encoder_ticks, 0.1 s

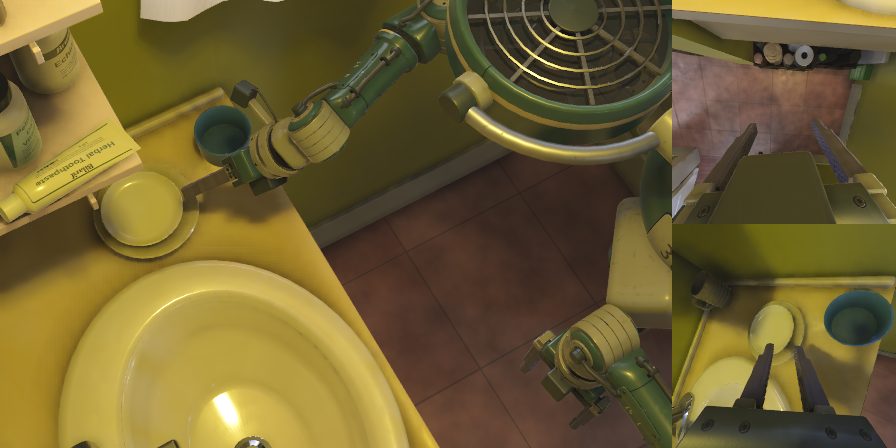R joints 33 67 -40 84 35 -60 -67, 425 -501 897, 49 -44 -76, -86 -9 -50, 30. L joints 67 10 -87 108 68 -96 96, 241 -7 877, 0 0 -100, 0 -100 0, 80. Torso joints 567. Camera 718 41 2167, -29 -28 -92, -78 63 5
2419,2811,1588,3009,2448,1364,1291,30,2807,2162,1059,3276,2819,958,3142,80,567

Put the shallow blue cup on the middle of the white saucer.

2390,2858,1565,3064,2418,1389,1245,30,2807,2162,1059,3276,2819,958,3142,80,567
